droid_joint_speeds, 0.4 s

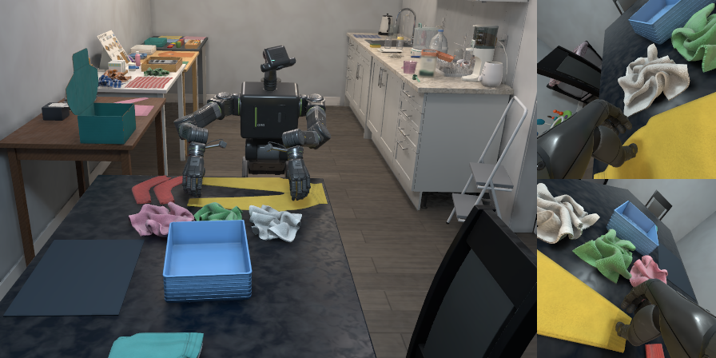R joints 96 30 -66 53 -122 66 -156, 766 -284 814, 0 0 -100, 100 -5 0, 24, tips 15 27 125, 21 66 126, 4 66 125, -12 67 122, -28 69 109. L joints 92 -1 -45 38 24 -76 37, 780 83 813, 0 0 -100, -98 -17 0, 26, tips 15 -26 125, 21 -67 126, 4 -68 125, -12 -69 122, -28 -70 110. Torso joints 133. Base. Camera 2671 -64 1632, -93 2 -37, 2 100 2

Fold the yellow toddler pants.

[-0.03, 0.00, -0.01, -0.01, -0.01, -0.03, 0.00, 0.75, 0.000, 0.000, 0.000, 0.000, 0.000, 0.000, 0.000, 0.000, 0.000, 0.000, 0.000, 0.000, 0.000, 0.000, 0.000, -0.06, 0.03, -0.01, 0.09, -0.03, -0.04, 0.07, 0.72, 0.000, 0.000, 0.000, 0.000, 0.000, 0.000, 0.000, 0.000, 0.000, 0.000, 0.000, 0.000, 0.000, 0.000, 0.000, 0.000, 0.000, 0.000, 0.000]
